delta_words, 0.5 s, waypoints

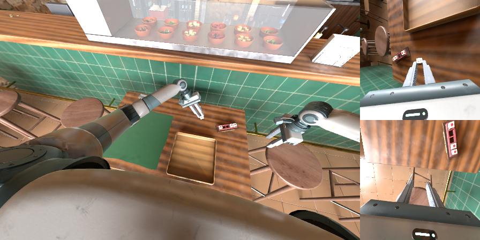R 482 611 249, 0 100 0, 26 0 97, 44. L 141 686 472, 56 78 -28, -81 59 4, 19. Base. Camera 1543, 0 85 53, 100 0 0

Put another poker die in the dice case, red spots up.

R right 0 L right 129 up 1 near 38 tipaway 36 cw 34 tipright 10 close 7 B500500500
